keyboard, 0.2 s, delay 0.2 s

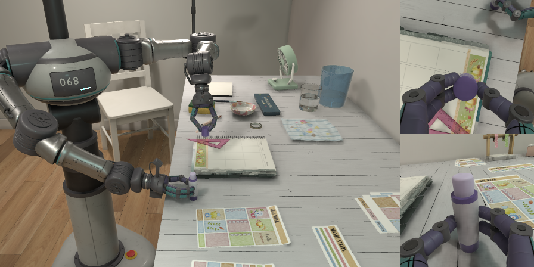R -24 480 672, 99 11 -7, -8 0 -100, 15, tips 0 -14 96, 8 13 97, -8 13 96. L 12 394 823, 7 92 -39, -99 4 -10, 12, tips 0 12 95, 8 -12 96, -8 -12 96. Camera 514, 0 45 89, 100 0 0

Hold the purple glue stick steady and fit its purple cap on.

R> x15 L> a9 f4 s39 e4 x12
